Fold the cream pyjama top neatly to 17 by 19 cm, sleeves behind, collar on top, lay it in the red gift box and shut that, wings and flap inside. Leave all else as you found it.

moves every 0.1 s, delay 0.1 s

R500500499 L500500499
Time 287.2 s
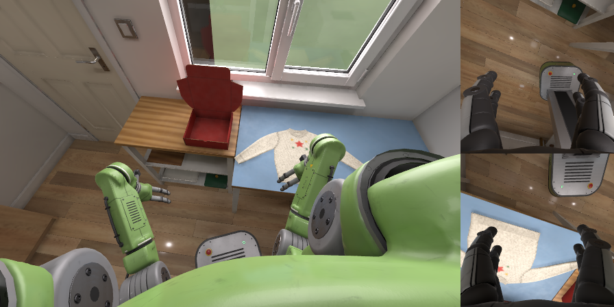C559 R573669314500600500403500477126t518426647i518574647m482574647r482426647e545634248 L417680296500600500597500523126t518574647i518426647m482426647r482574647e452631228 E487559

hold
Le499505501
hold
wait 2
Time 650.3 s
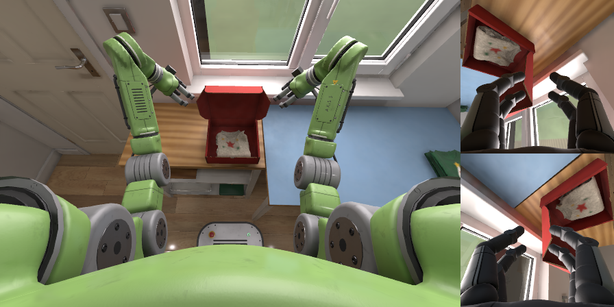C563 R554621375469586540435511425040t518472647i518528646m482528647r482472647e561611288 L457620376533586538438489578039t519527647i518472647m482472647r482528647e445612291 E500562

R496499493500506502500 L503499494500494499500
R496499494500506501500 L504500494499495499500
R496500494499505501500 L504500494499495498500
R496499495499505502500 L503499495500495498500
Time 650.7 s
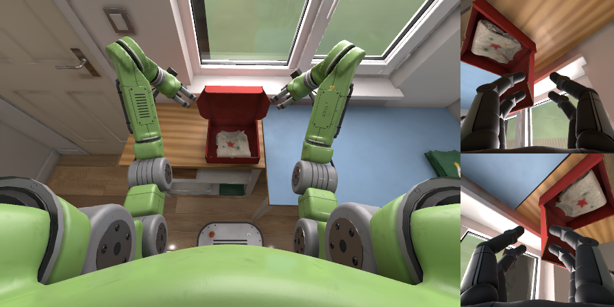C563 R552621373471586543429510431040t518472647i518528646m482528647r482472647e560614286 L458621374532586541432491573039t519527647i518472647m482472647r482528647e446614288 E500562

R496499495500505502500 L503499495500495499500
R496500494500504501500 L503499495500496499500
R497500494500504501500 L503499495500496499500
R497499495500504501500 L503499495500496499500
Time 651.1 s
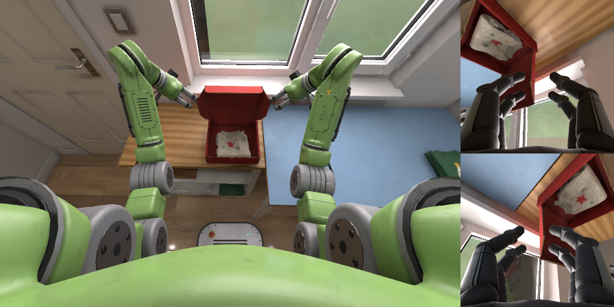C563 R551621371472585544424508436040t518472647i518528646m482528647r482472647e558615284 L460621373531585543427492568039t519527647i518472647m482472647r482528647e447616286 E500562

R497499496500503501500 L503499495500496499500
R497499496500503501500 L503500496500497499500
R497500496500503500500 L503500496499497499500
R497500496500503500500 L502500496499497499500
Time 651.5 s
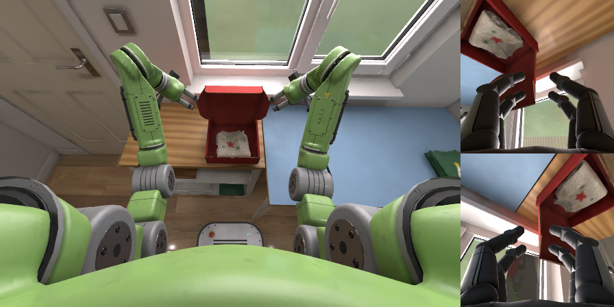C563 R549621369473585545420507440040t518472647i518528646m482528647r482472647e558617282 L461621371529585544423494563039t519527647i518472647m482472647r482528647e448617285 E500562

R498499497500503501500 L502499497500498500500
R498499497 L502499497500498500500
R498499497500502501500 L502499497500498499500
R498499497 L501499497500498499500
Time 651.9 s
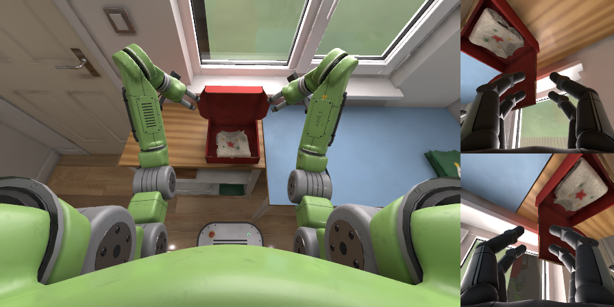C563 R548621369474585546418506443040t518472647i518528646m482528647r482472647e557618281 L462620370528585545420495560039t519527647i518472647m482472647r482528647e449618284 E500562

R499500497500501500500
R499500498500501500500 L501500498500499500500
hold
hold
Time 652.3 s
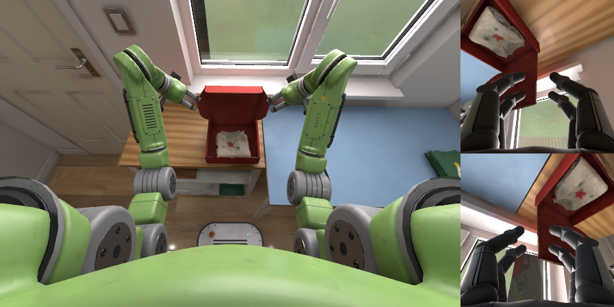C563 R548621368474585547417506445040t518472647i518528646m482528647r482472647e556618280 L462621370528585545419495559039t519527647i518472647m482472647r482528647e449618283 E500562

hold
R500501500t500505500i500495500m500495500r500505500 L500501500t500494500i500506500m500506500r500495500
R499503501 L501503501
R497506502t500505500i500495500m500495500r500505500 L502506502m500506500r500495500
R497508503t500503499i500496499m500495499r500504499 L503508503t500496499i500504499m500505499r500496499
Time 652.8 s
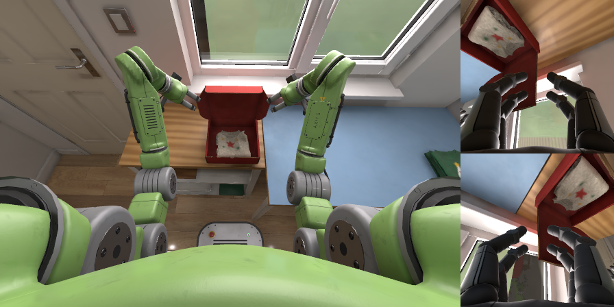C563 R548623369474585547417505445031t518477647i518524646m482524647r482476647e556619280 L463622370528585545419495559029t519522647i518477647m482476647r482524647e449619283 E500562

R497509504t500510496i500485495m500485495r500515495 L504510504501500500500t500499500i500501500m500502500r500498500
R496509505t500502499i500497499m500496499r500504499 L504510505
R496510505t500507498i500490497m500490497r500510497 L504510505t500501500
R497510505t500496503i500507503m500507503r500493503 L504510505
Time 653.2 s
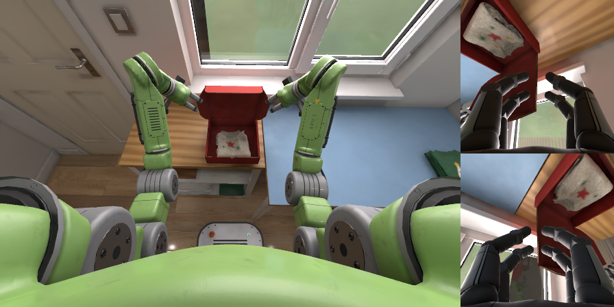C563 R546627371474585547417505444017t518483644i518515644m482515644r482485644e556620281 L464626373528584546419495559026t519521647i518478647m482479647r482522646e450621283 E500562

R497510505 L504511504
R496510504t500495502 L504511504501500500500
R496510504501500500500 L504510504
R497508504i500501500 L504509503
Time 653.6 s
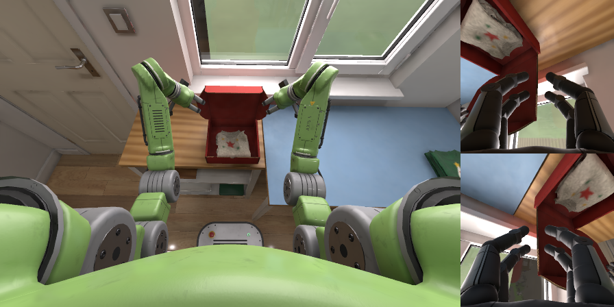C563 R545632374474585547417505445025t518479647i518521647m482520647r482479647e555622281 L466631375528584546419494559027t519521647i518478647m482479647r482522647e451623283 E500562

R498506503 L503507502
R499504502 L502504502
R499502500
hold
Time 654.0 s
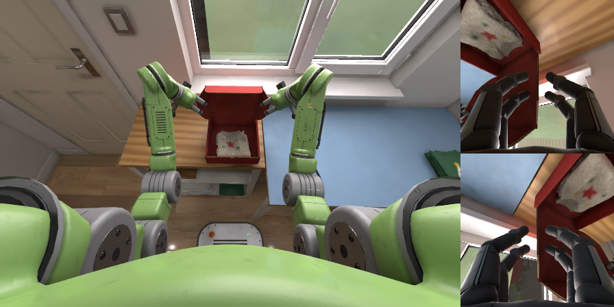C563 R544635375474584547417506445026t518479647i518521647m482521647r482479647e554623281 L467634377528584546419494559027t519521647i518478647m482479647r482522647e451624283 E500562

hold
Rt500503500i500497500m500497500r500503500 L499500498t500497500i500504500m500504500r500497500
Rt500505500i500495500m500495500r500505500 L499501498501499500500t500495500i500506500m500506500r500495500
R500499499501500501500t500505500m500494500r500505500 Lt500495500i500506500m500506500r500495500
Rt500505500i500495500m500494500r500505500 Lt500495500i500506500m500506500r500495500
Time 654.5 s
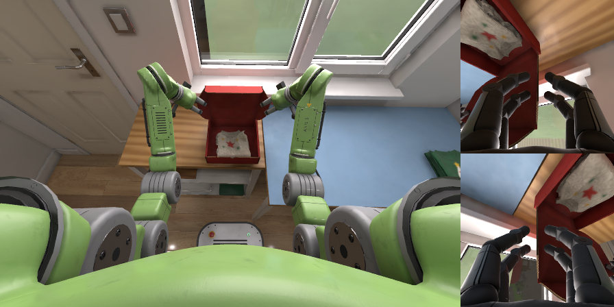C563 R544635375474584547417506445021t518482647i518519647m482519647r482481647e554624281 L467634377528584547419494558021t519518647i518481647m482482647r482519647e451625283 E500562

R500499499500500500500t500505500i500495500m500494500r500505500 L500499499t500495500i500506500m500506500r500495500
Rt500505500i500495500m500494500r500506500 Lt500495500i500506500m500506500r500495500
Rt500505500i500495500m500494500r500506500 Lt500495500i500506500m500506500r500495500
Rt500505500i500495500m500494500r500506500 Lt500495500i500506500m500506500r500495500
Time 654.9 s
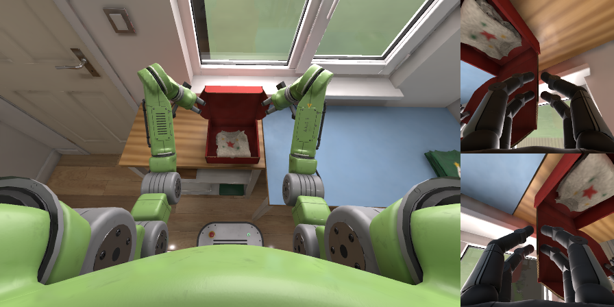C563 R544634375474584548417506445009t518488647i518513647m482512647r482487647e555624281 L467635377528584547419494558008t519512647i518488647m482489647r482513647e451625282 E500562

Rt500505500i500495500m500494500r500506500 Lt500495500i500506499m500505499r500495500
Rt500505500i500495500m500498500r500503500 Lt500495500r500495500
Rt500501499i500498499m500496498r500503498 Lt500498499i500505498m500505498r500496498
Rt500504497i500493496m500490495r500510495 Lt500498498i500506497m500507497r500495497
